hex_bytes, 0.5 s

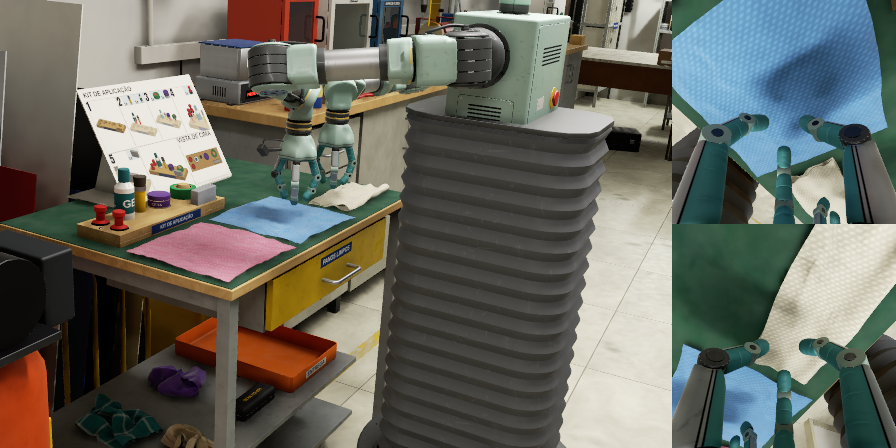R 27 524 1983, 0 100 1, 87 0 -49, 40, tips 0 -28 147, 24 14 147, -24 14 147. L -63 525 1822, -1 100 0, -87 -1 50, 41, tips 0 28 147, 25 -14 147, -24 -14 147. Base. Camera 1382, 2 31 95, 100 -6 0

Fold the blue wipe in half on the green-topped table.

3E98A47F4800800800B85800800800800800800800800800C0C78380B8007F581CB6D800800800800800800800800800800800800
